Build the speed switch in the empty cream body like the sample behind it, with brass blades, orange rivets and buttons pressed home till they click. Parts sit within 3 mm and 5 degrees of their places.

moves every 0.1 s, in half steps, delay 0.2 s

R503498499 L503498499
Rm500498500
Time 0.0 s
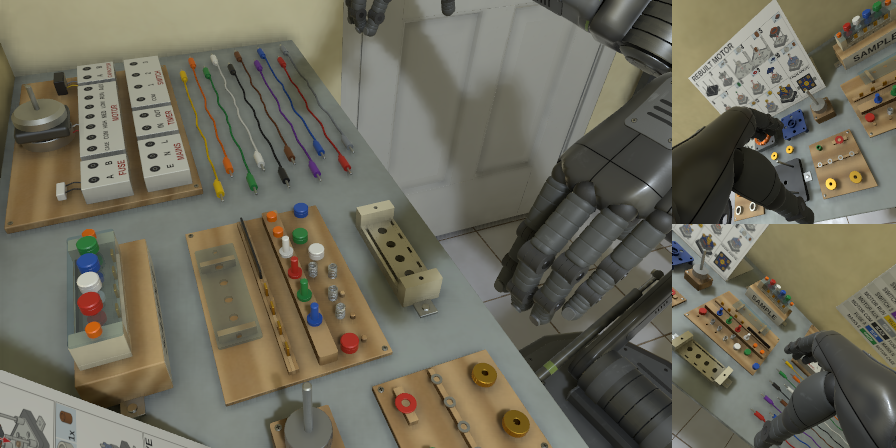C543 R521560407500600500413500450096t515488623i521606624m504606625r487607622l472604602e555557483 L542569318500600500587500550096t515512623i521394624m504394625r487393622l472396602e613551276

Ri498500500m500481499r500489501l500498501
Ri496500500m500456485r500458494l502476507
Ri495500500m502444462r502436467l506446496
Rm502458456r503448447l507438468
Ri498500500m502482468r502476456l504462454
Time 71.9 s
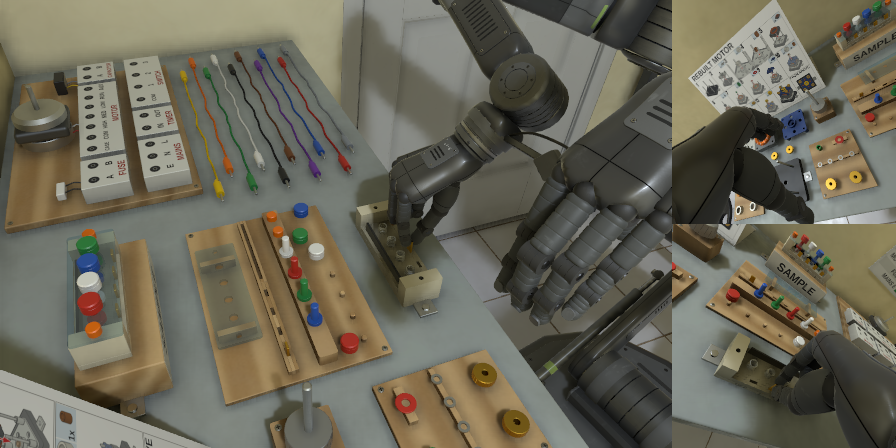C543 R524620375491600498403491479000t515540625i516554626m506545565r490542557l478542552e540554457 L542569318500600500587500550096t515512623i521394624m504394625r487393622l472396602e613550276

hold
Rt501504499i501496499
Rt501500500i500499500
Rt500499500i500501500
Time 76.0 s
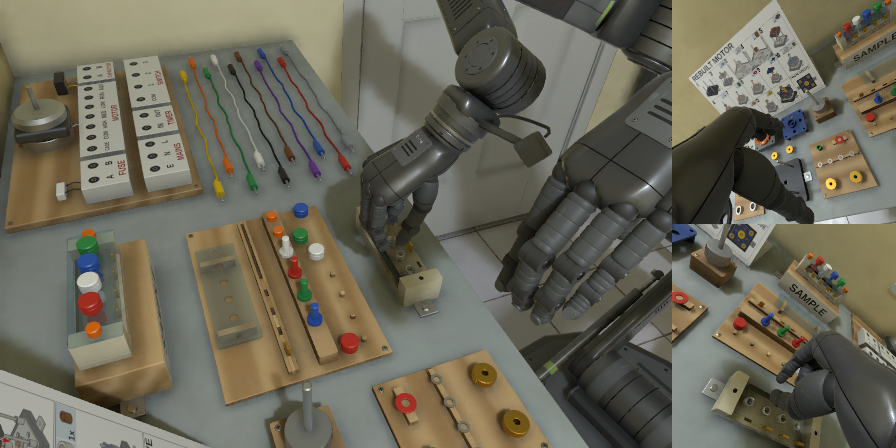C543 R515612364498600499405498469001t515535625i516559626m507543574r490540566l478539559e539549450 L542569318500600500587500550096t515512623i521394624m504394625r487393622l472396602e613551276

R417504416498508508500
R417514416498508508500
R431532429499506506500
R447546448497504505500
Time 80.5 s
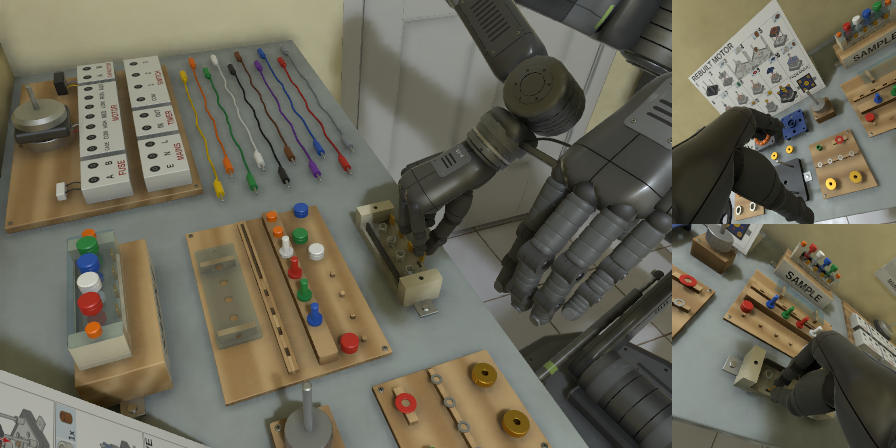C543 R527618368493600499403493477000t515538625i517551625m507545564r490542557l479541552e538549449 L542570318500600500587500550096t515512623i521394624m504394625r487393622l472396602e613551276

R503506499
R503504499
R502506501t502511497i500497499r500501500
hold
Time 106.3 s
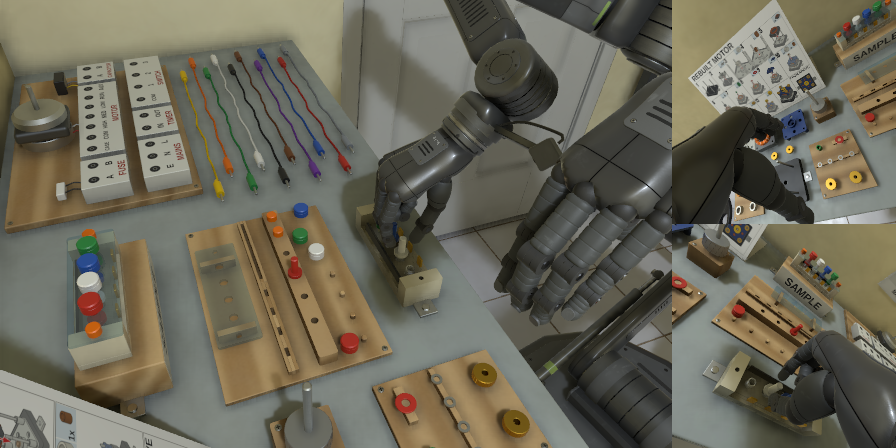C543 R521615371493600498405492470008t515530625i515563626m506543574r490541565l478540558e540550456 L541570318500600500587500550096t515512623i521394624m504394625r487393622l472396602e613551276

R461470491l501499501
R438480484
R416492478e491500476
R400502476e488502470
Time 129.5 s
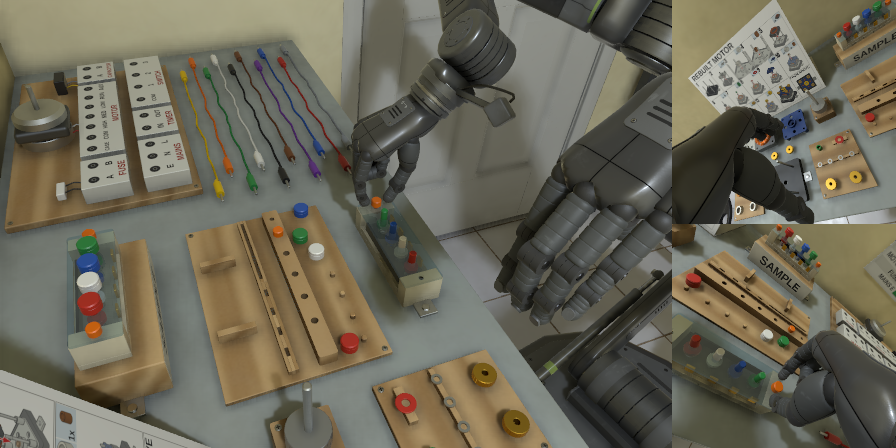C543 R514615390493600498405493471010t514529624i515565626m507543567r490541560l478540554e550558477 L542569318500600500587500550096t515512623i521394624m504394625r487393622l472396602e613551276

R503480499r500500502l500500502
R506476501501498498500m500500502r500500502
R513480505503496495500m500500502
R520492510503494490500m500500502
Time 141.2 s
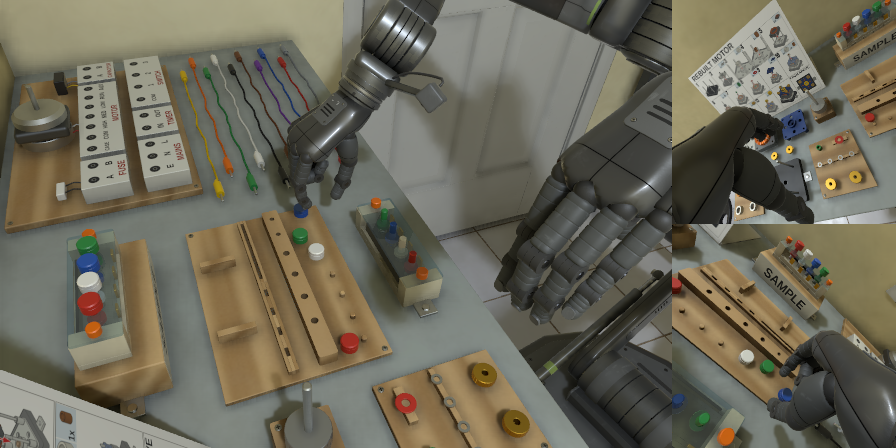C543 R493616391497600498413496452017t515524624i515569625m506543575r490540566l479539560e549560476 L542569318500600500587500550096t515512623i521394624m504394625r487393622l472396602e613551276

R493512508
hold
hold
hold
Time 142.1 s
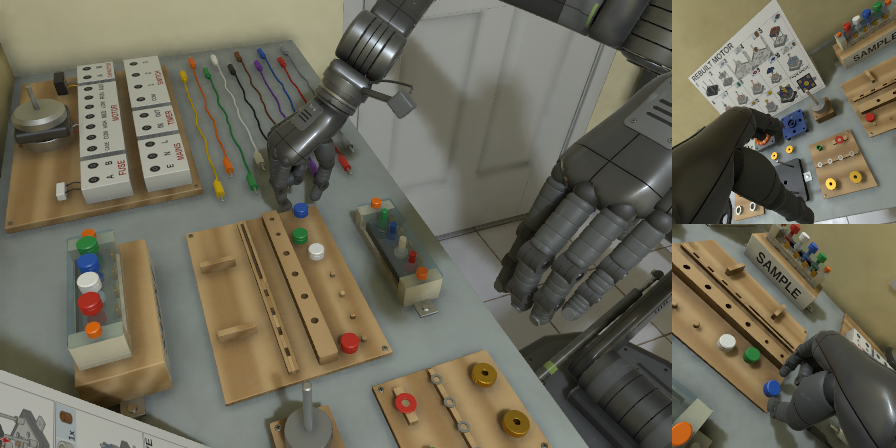C543 R488621395496600497414495450017t515524624i515569625m506543575r490540566l479539560e550562477 L542570318500600500587500550096t515512623i521394624m504394625r487393622l472396602e613551276

R503508499
hold
hold
hold
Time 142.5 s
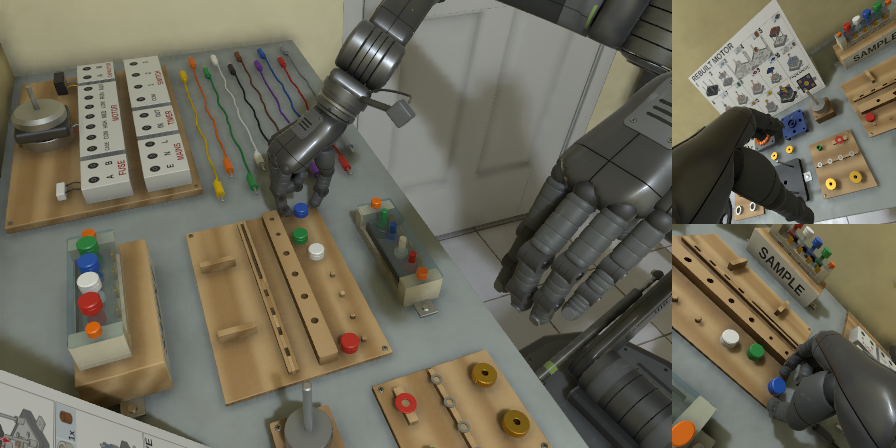C543 R488624395496600497414495450017t515524624i515569625m506543575r490540566l479539560e549562477 L541569318500600500587500550096t515512623i521394624m504394625r487393622l472396602e613551276

Rt501504500i500496500
hold
Rt500504500i500495500
Rt500504500i500495500
Ri500495500
Rt500503500i500495500
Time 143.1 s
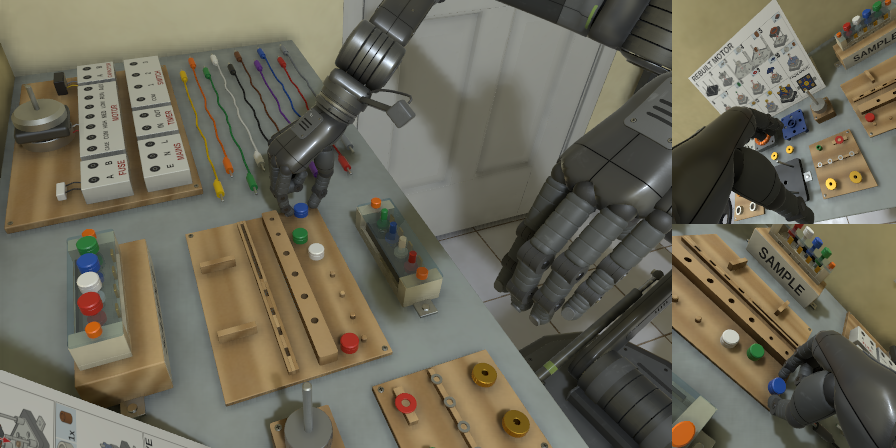C543 R488624395496600497414495450011t515528624i515566625m506543574r490540566l479539560e549562477 L542569318500600500587500550096t515512623i521394624m504394625r487393622l472396602e613551276

Rt500501499i500498499
Rt500505498i501494498m500500498r500500499l500500498
Rt500508497i501492497m500500497r500500497
Rt501508498i501493498l501500497
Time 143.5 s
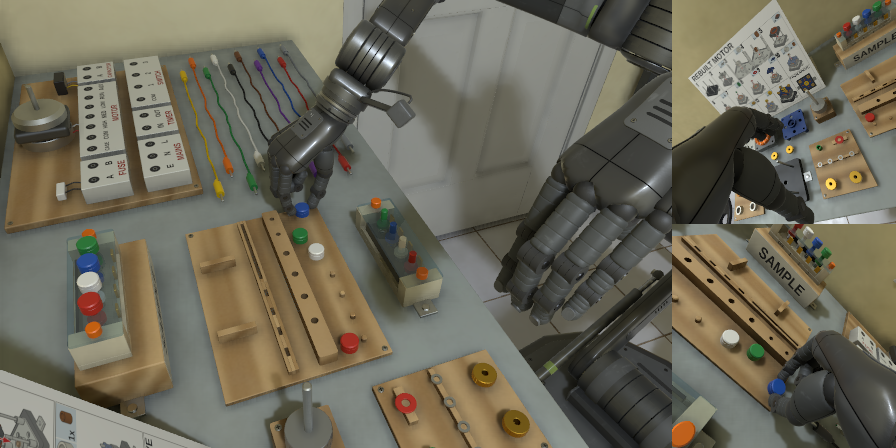C543 R488624395496600497414495450008t515529624i515562626m506543574r490540566l479539560e549562477 L542569318500600500587500550096t515512623i521394624m504394625r487393622l472396602e613551276

Rm500500497r500500497
Rm500500497r500500497l501501497
R504490498m500500497
R508478495500502500500m500500497r500500497l500500498
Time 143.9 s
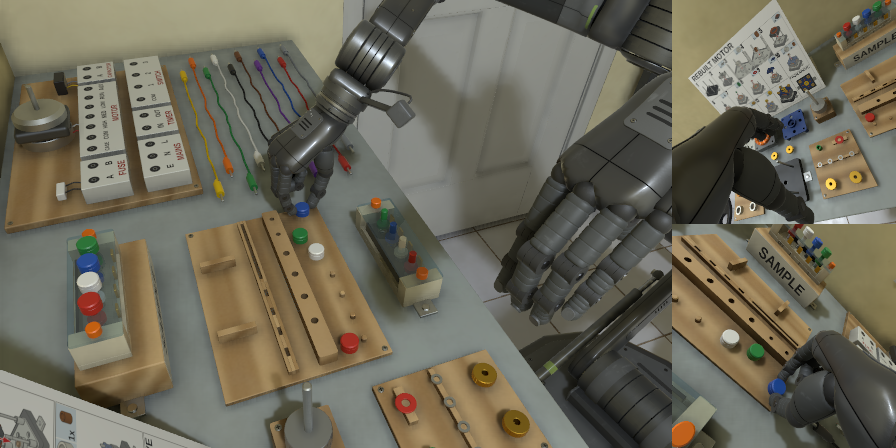C543 R488624395496600497414495450007t515530624i515561625m506543571r490540563l479539557e549562477 L542570318500600500587500550096t515512623i521394624m504394625r487393622l472396602e613551276

R521466489500504500500m500500497r500500497l500500498
R538458479500506500500
R557456467502508501500m500500497r500501497l500501498
R572454457502512501500
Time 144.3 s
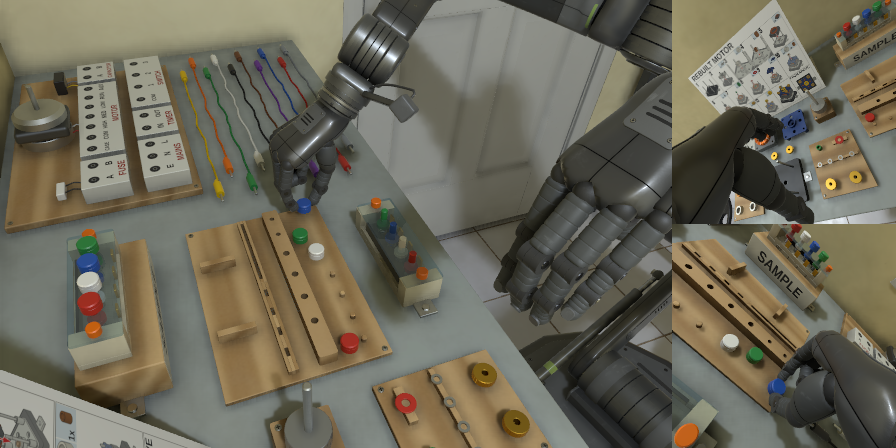C543 R489621394496600497413495451007t515530624i515561625m506544568r490540560l479540554e549561477 L541570318500600500587500550096t515512623i521394624m504394625r487393622l472396602e613551276

R583458451500514500500m500500497l500501498
R586462449500516500500e484468467
R583472451500514500500m500501498r500501499l500501499e482464459
R573480455500510500500e482468459
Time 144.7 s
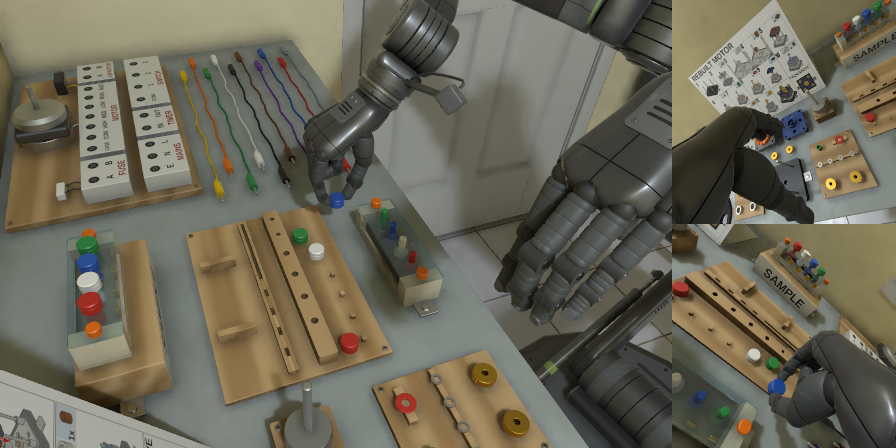C543 R502612387495600498410495458007t515530624i515561625m507544565r490541557l478541552e548558475 L542569318500600500587500550096t515512623i521394624m504394625r487393622l472396602e613551276

R557494467500508500500e484482465
R537506478r499501499e488490474
R521512489
hold
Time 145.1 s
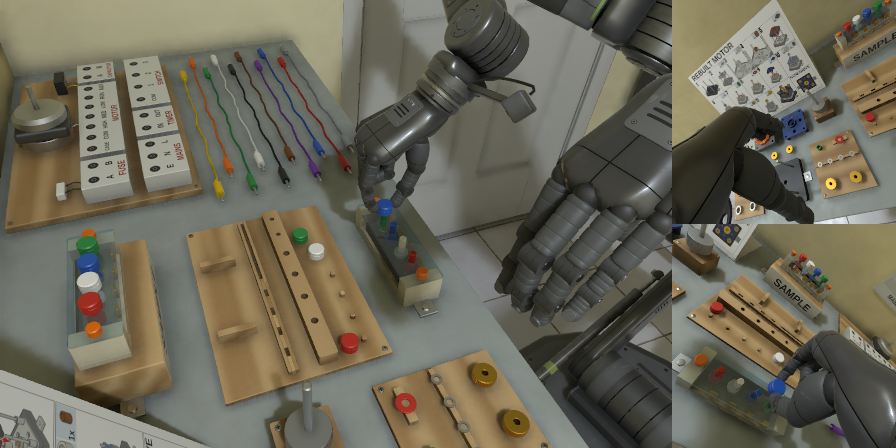C543 R516609379495600498407494465008t515530624i515561625m507545563r490542556l478542551e545552468 L542570318500600500587500550096t515512623i521394624m504394625r487393622l472396602e613551276

hold
R503498499
hold
hold
R501500498
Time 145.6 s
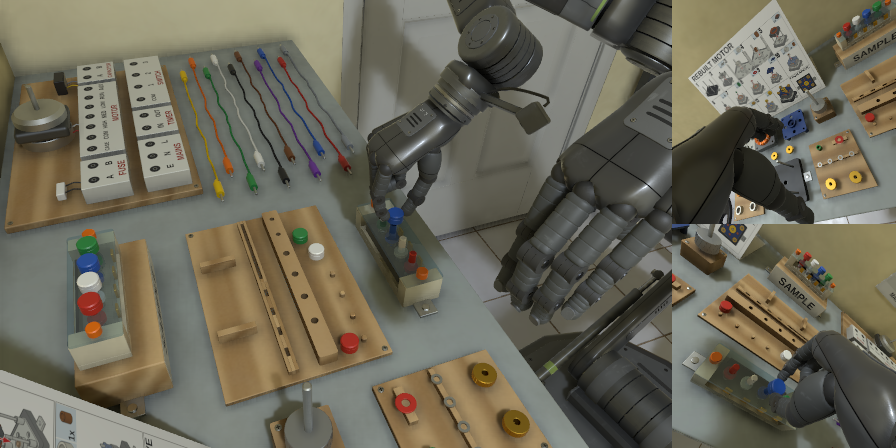C543 R518611377495600498406495466008t515530624i515561625m507545563r490543556l478542551e544552466 L542569318500600500587500550096t515512623i521394624m504394625r487393622l472396602e613551276

R499502497
R501506498
R501506498
R503506499
R503506499
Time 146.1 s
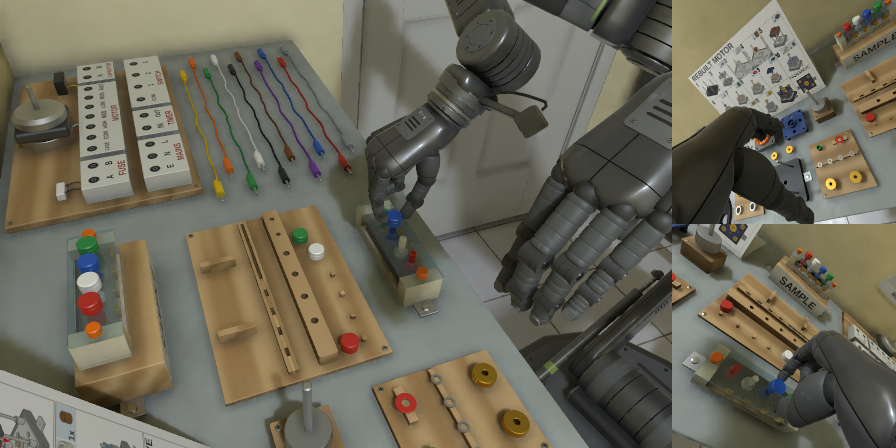C543 R518612377495600498406495465008t515530624i515561625m507545563r490543556l478542551e544552465 L541570318500600500587500550096t515512623i521394624m504394625r487393622l472396602e613551276

hold
hold
hold
Rt501506499i501495499
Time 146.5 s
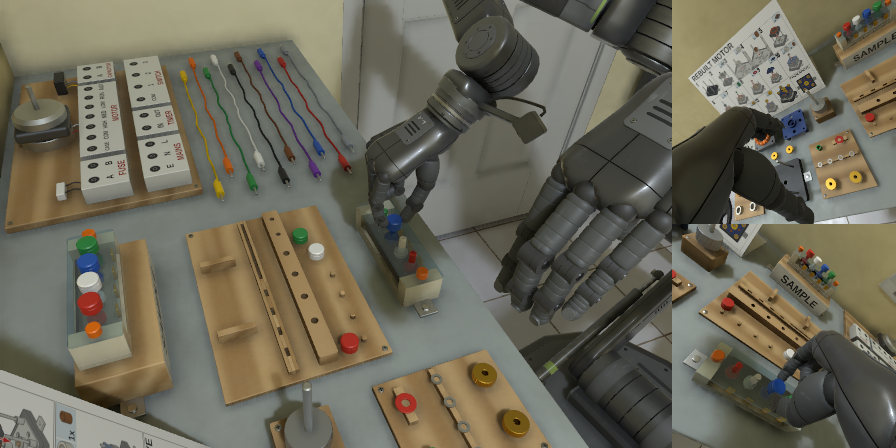C543 R518613377495600498406495466008t515530624i515561625m507545563r490543556l478542551e544553465 L542570318500600500587500550096t515512623i521394624m504394625r487393622l472396602e613551276

Rt500502500i500498500
Rt500499500i500501500
Rt500498500
Rt500498500i500502500
Rt500498500i500502500
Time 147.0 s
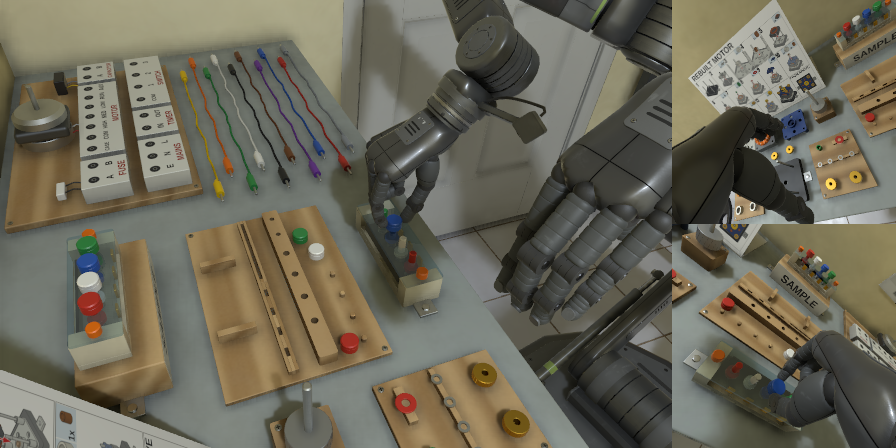C543 R518613377495600498406495466010t515529624i515563625m507545563r490543556l478542551e544553465 L542570318500600500587500550096t515512623i521394624m504394625r487393622l472396602e613551276

Rt500497500i500503500
Rt500498500i500504500m500500502r500498503l500499501
Rt500498500m500499507r500498506l501498505
Ri500503500m500499509r500499505l500498504
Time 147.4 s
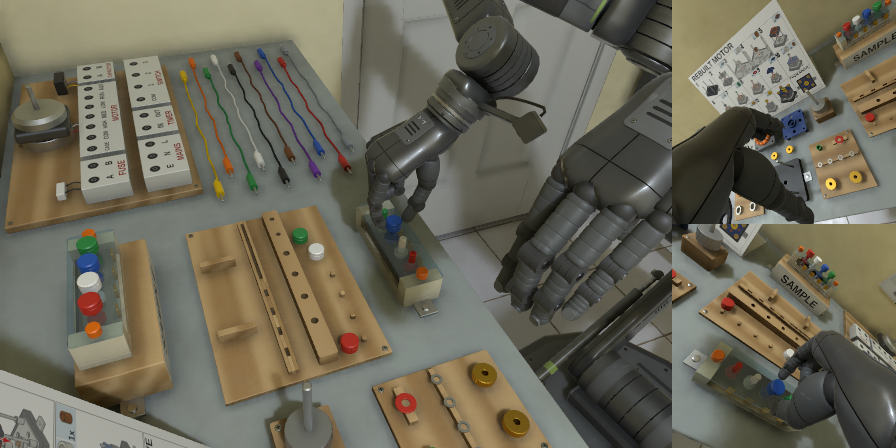C543 R518613377495600498406495466014t515526624i515565625m507545563r490542556l478542551e544553465 L542570318500600500587500550096t515512623i521394624m504394625r487393622l472396602e613551276

R503496499m500499508r500500503l501498506
R503486499r500500502
R504478500r500500502l501500504
R511476504502500497500m500500502r500500502l500500502
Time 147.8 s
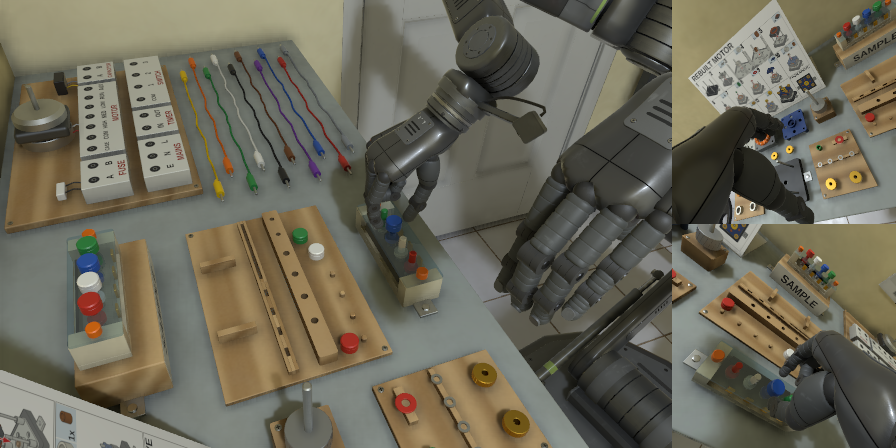C543 R518613377495600498406495466016t515525624i515569625m507543572r490541561l478539557e544553465 L542570318500600500587500550096t515512623i521394624m504394625r487393622l472396602e613551276

R521484508501500494500r500500502
R528494512502500492500r500500502
R530502513r500500502
R521508508502500497500
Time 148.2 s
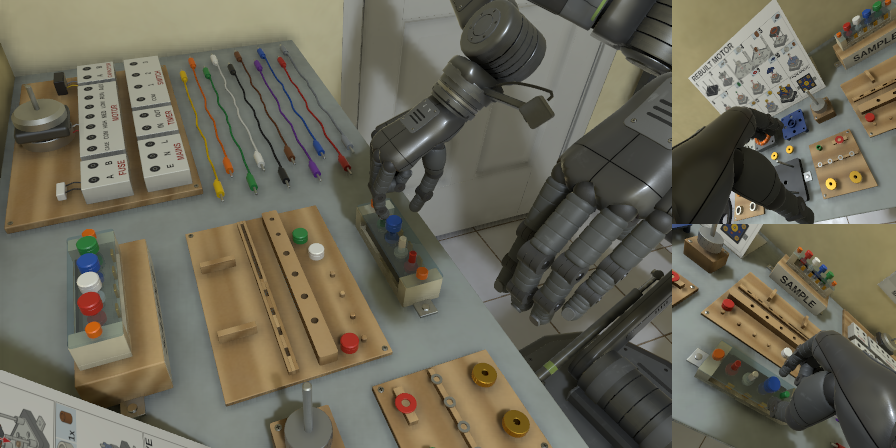C543 R521610378498600499406497466016t515525624i515569625m507543574r490541564l478539559e545552466 L542569318500600500587500550096t515512623i521394624m504394625r487393622l472396602e613551276

R510512503
R503514502
R503516502
R505522503
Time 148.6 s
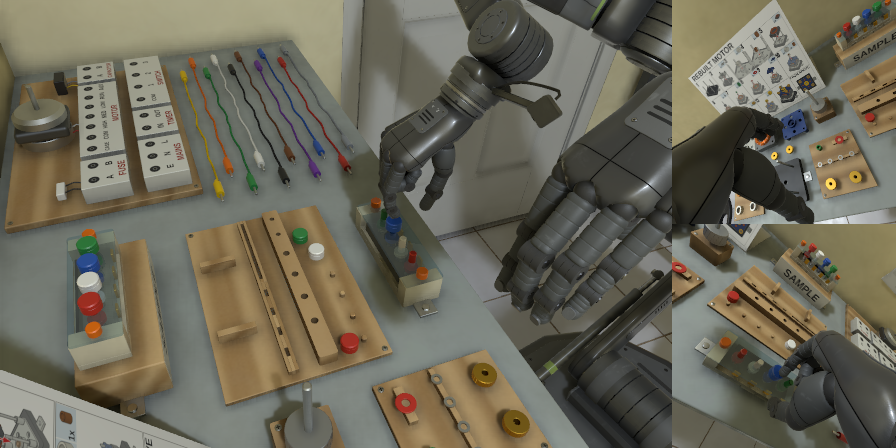C543 R524611380499600500406499466016t515525624i515569625m507543574r490541565l478539559e545552468 L542569318500600500587500550096t515512623i521394624m504394625r487393622l472396602e613551276

R504526505i499501501
hold
R505524503
Ri499503501
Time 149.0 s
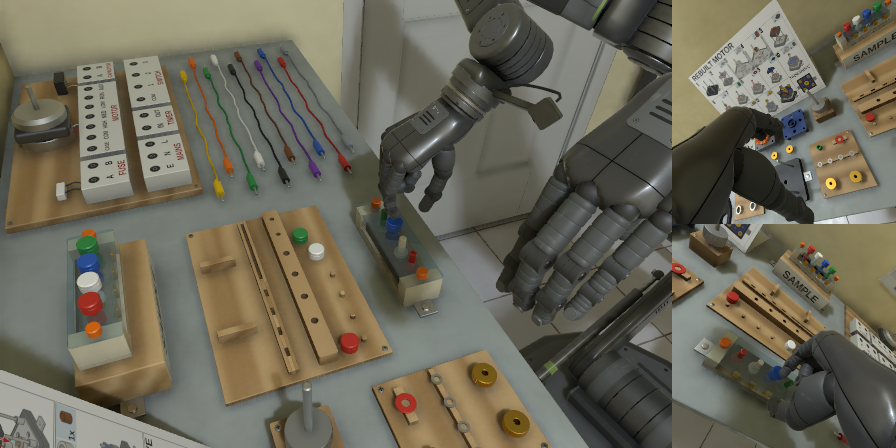C543 R523611380498600498406497465015t515525624i515567625m507543574r490541565l478539559e545553468 L542569318500600500587500550096t515512623i521394624m504394625r487393622l472396602e613551276

Ri499504501
hold
R504516505i500504502
R503502502i500504502
R498488499504498493500i500504502
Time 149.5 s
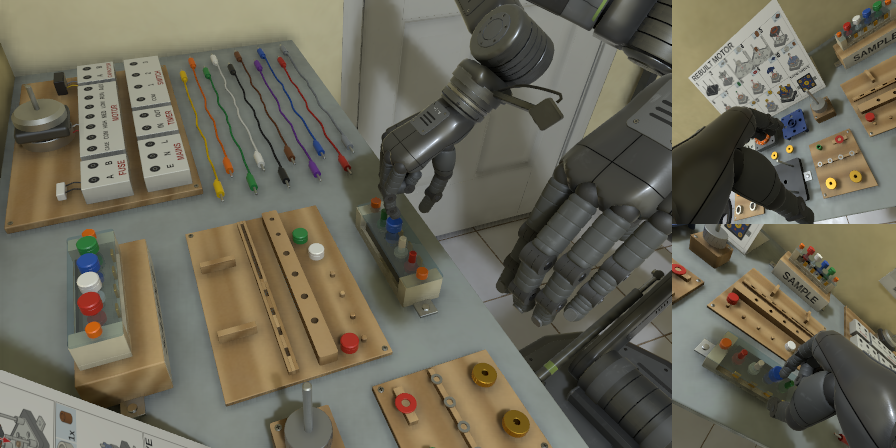C543 R523611380497600498406497465015t515525624i515567625m507543574r490541565l478539559e545553468 L542570318500600500587500550096t515512623i521394624m504394625r487393622l472396602e613551276

R489480496502494497500e503488502
R475478495500486500500e506494506
R463484492500476500500i500498499e506500510
R452496490500468500500
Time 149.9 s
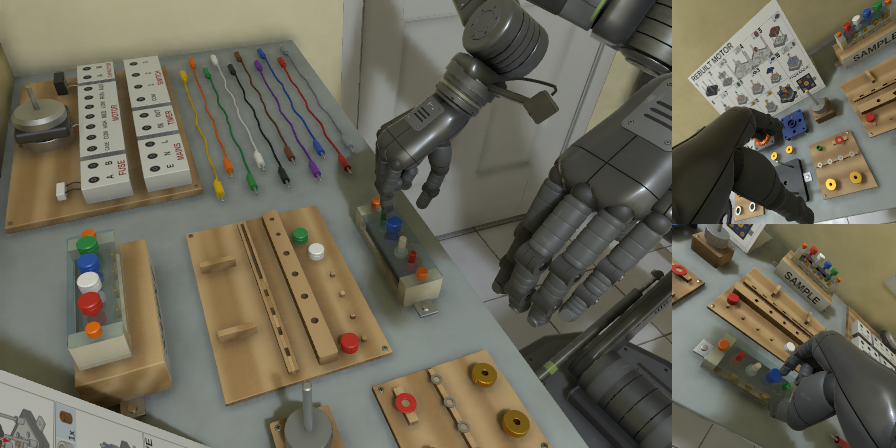C543 R522609379500600500407500463017t515525624i515571627m507543574r490541565l478539559e546552468 L541570318500600500587500550096t515512623i521394624m504394625r487393622l472396602e613551276

R445506491499464502500i500498499
R442512491498462503500
R445514491496460502500
R448516490496460502500
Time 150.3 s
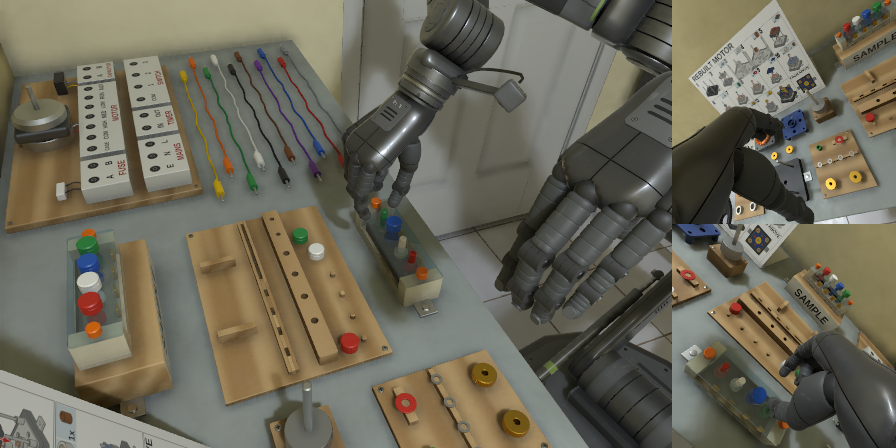C543 R512609378500600499417499444016t515525624i515569626m507543574r490541566l478539559e546553470 L542569318500600500587500550096t515512623i521394624m504394625r487393622l472396602e613551276

R448520490498460503500
R450522491497462505500
R453526493498466503500
R464528495498474503500
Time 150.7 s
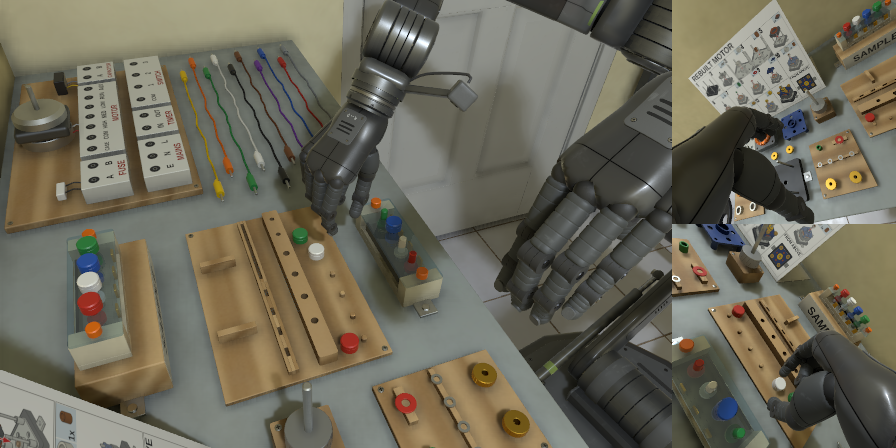C543 R501613376499600498435497424016t515525624i515569626m507543574r490541566l478539559e545557469 L542569318500600500587500550096t515512623i521394624m504394625r487393622l472396602e613551276

R478526494498482503500e488530488
R493518496e492544498
R500508500
hold
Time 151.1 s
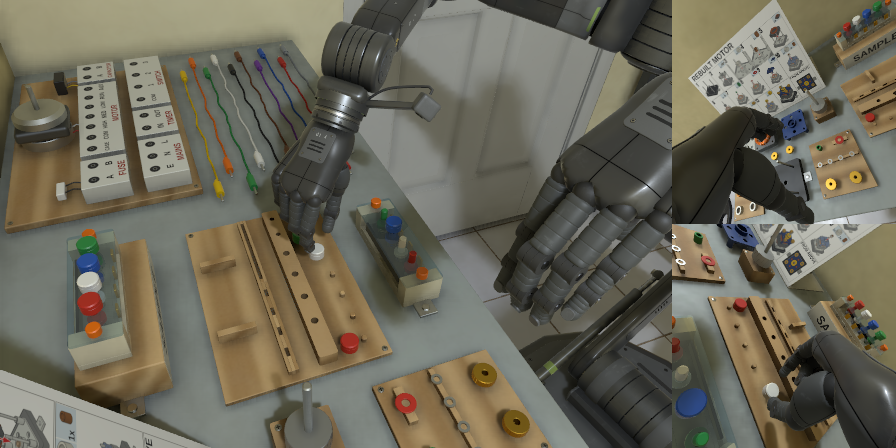C543 R494619374498600496449495414016t515525624i515569626m507543574r490541566l478539559e543561466 L541570318500600500587500550096t515512623i521394624m504394625r487393622l472396602e613551276

hold
hold
R503502499
R503506499e499492497
hold
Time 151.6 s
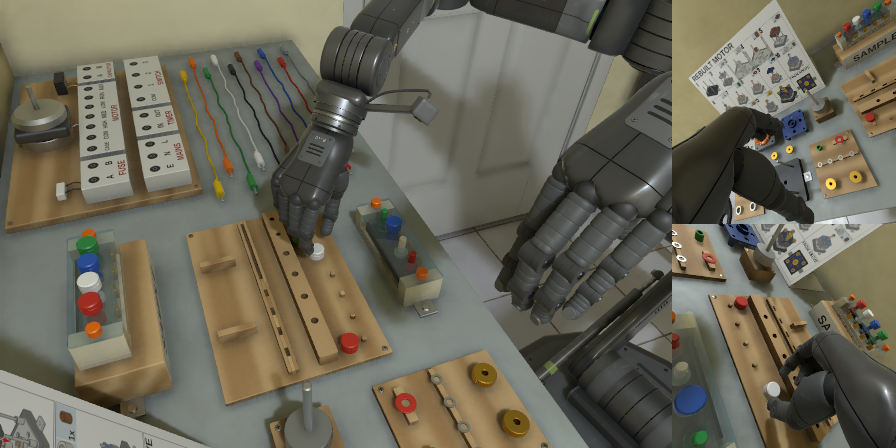C543 R494620374497600495449495414016t515525624i515569626m507543574r490541566l478539559e542565467 L542569318500600500587500550096t515512623i521394624m504394625r487393622l472396602e613551276

hold
hold
R502500501502506501500
R500504500502510501500
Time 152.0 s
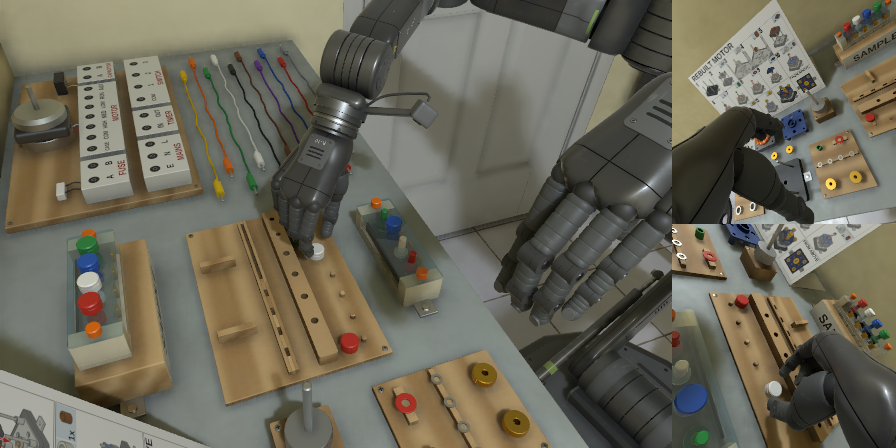C543 R494621374497600495449495414016t515525624i515569626m507543574r490541566l478539559e542564467 L542569318500600500587500550096t515512623i521394624m504394625r487393622l472396602e613551276

R500510500500510500500
R500516500500508500500
R502512501
R503504499
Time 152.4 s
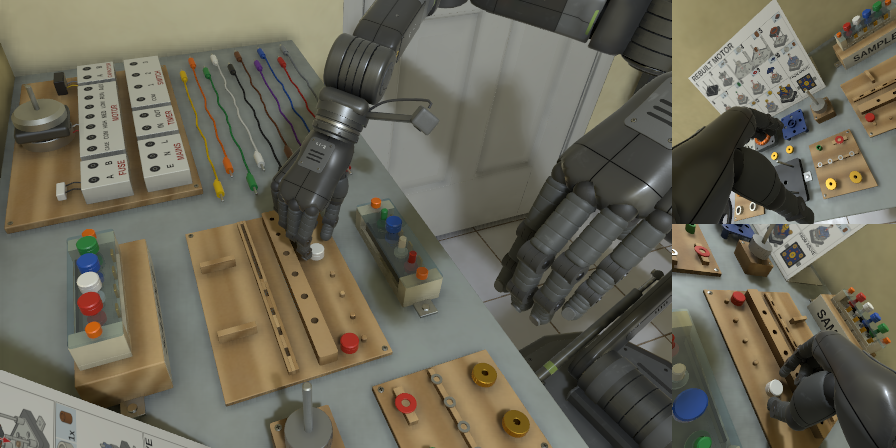C543 R493622375497600496444495417016t515525624i515569626m507543574r490541566l478539559e542564467 L542569318500600500587500550096t515512623i521394624m504394625r487393622l472396602e613551276

hold
hold
Rt500503501i500494500
hold
Rt500504500i500494500
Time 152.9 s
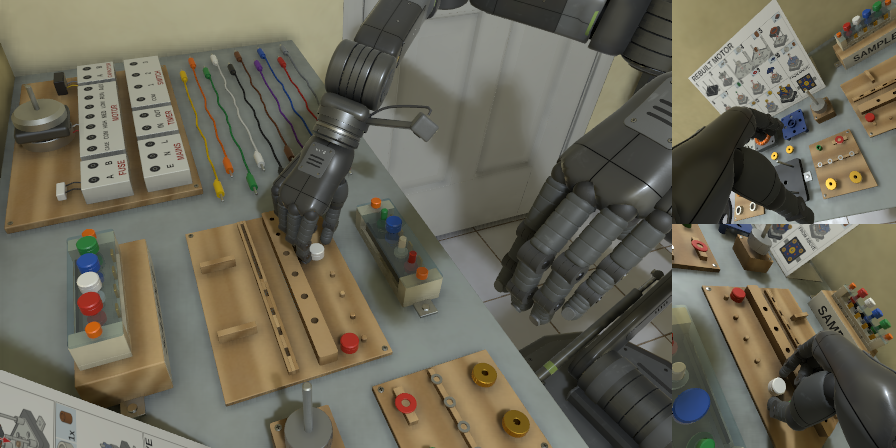C543 R493624375497600496443495418016t515525624i515569626m507543574r490541566l478539559e542565466 L542569318500600500587500550096t515512623i521394624m504394625r487393622l472396602e613551276

Rt500506500i501494500
Ri501494500
Rt500501499i500498499
Rt501505498i501494498m500500499r500500499l501500499
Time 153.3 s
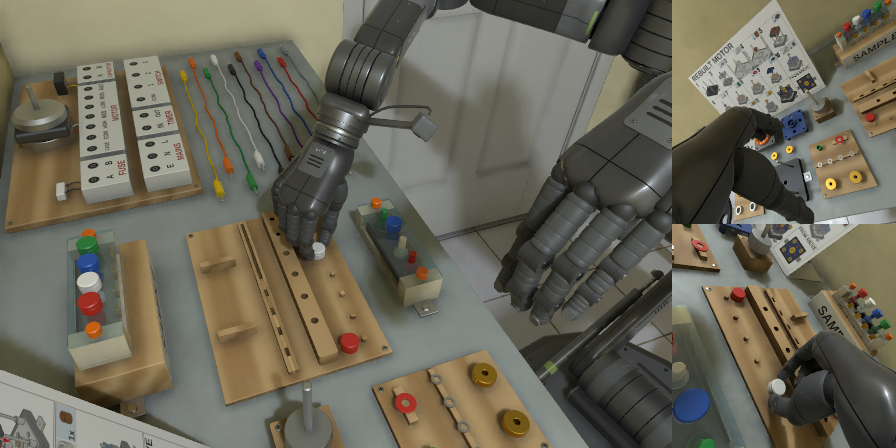C543 R493624375497600496443495418008t515529625i515562626m507543574r490541566l478539559e542565466 L542569318500600500587500550096t515512623i521394624m504394625r487393622l472396602e613551276

Rt501509497i501491497m500500497r500500497l501501497
hold
Rt501509498m500500497r500500497
R503490499500502500500m500500497r500500497l501500498
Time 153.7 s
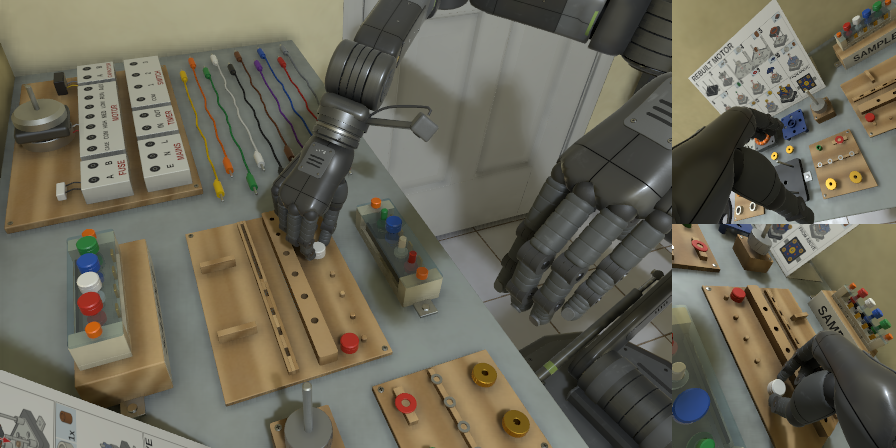C543 R493624375497600496443495418008t515530624i516561625m507543573r490541564l479539558e542565466 L541570318500600500587500550096t515512623i521394624m504394625r487393622l472396602e613551276

R505478499500506500500m500500497l500500498
R513464498500512500500m500500497r500500497l500500498
R525458496500518500500m500500497r500501497l500500498
R536454494500526500500
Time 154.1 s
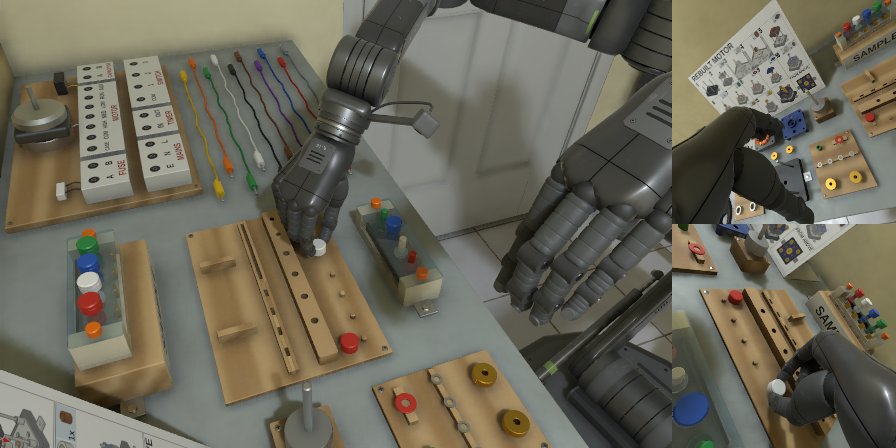C543 R494622375497600496441495419007t515530624i515561626m507544569r490541561l479540555e542564466 L541570318500600500587500550096t515512623i521394624m504394625r487393622l472396602e613551276

R546458493500532500500m500500497r500501497l500501498
R552462491500534500500
R557468490500536500500m500500497r500501498l500501498
R559474491500536500500
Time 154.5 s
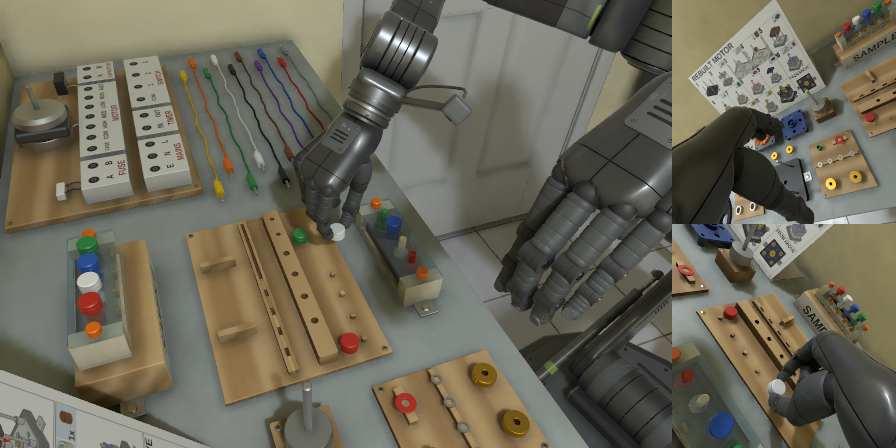C543 R501614374497600497427495431007t515530624i515561626m507544566r490541557l478540553e543561468 L542569318500600500587500550096t515512623i521394624m504394625r487393622l472396602e613551276

R560476489500536500500e491474476
R560482489500534500500m499501499r500501499l500501500e492470470
R559488491500530500500e491474472
R550502495501524498500e490486473
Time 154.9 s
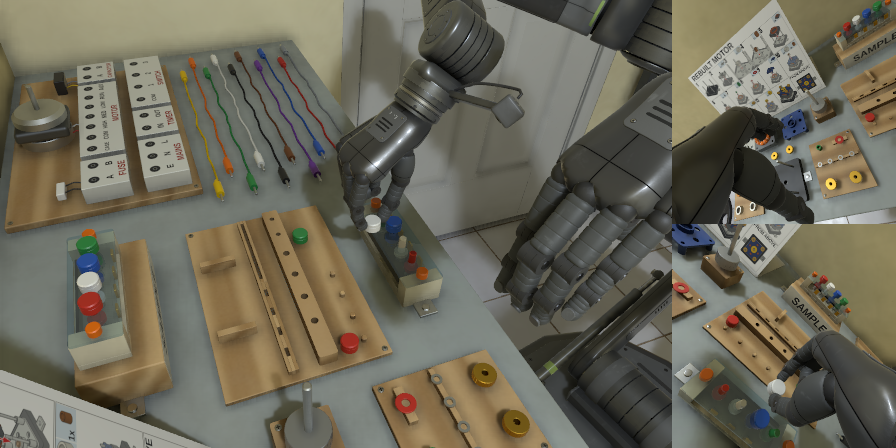C543 R512609372496600497413495451007t515530624i515561626m507544564r490542556l478541551e543557465 L541569318500600500587500550096t515512623i521394624m504394625r487393622l472396602e613551276

R534510494501518498500e489496475
R519514495500510500500
R511508497
hold
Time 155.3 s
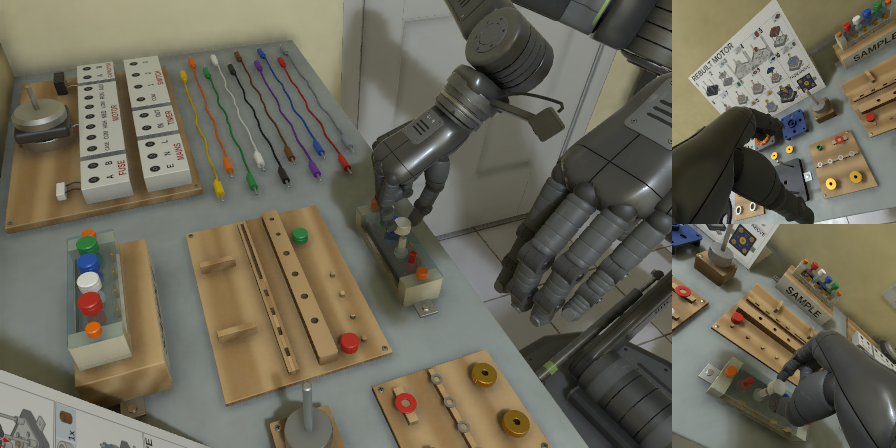C543 R520610371496600498407495465008t515530624i515561626m506545563r490543556l478542551e541554460 L542570318500600500587500550096t515512623i521394624m504394625r487393622l472396602e613551276

hold
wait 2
R501500498
R500504496
R502506497
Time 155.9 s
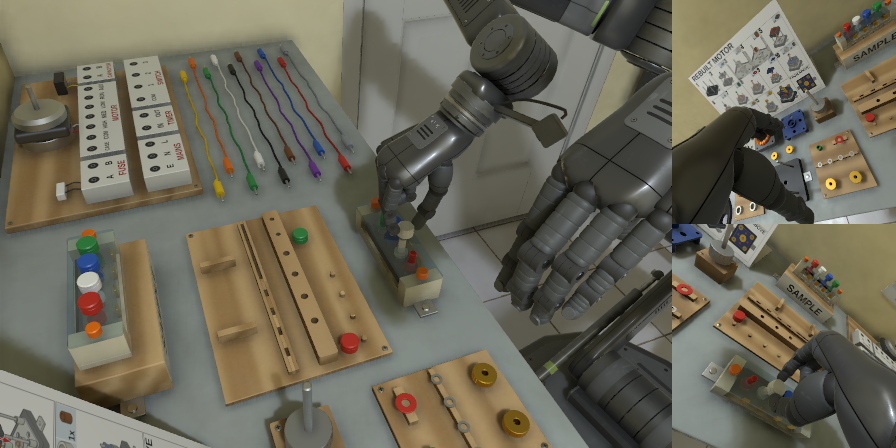C543 R521610371495600498406495465008t515530624i515561626m506545563r490543556l478542551e541554460 L542569318500600500587500550096t515512623i521394624m504394625r487393622l472396602e613551276

R501506498
R503508499
R502508501
hold
